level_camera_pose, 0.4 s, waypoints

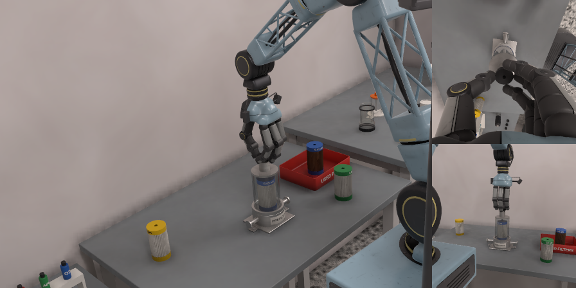R 56 735 1485, 1 100 -1, 73 -1 -68, 37, tips 0 -29 176, 30 6 173, 0 31 179, -30 8 173. Camera 966, -5 42 91, 99 11 0
R514684621501600499573499432037t500500500i500500500m500500500r500500500

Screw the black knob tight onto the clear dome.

R514684621501600499573499432062t500484499i500528504m500513499r500527504
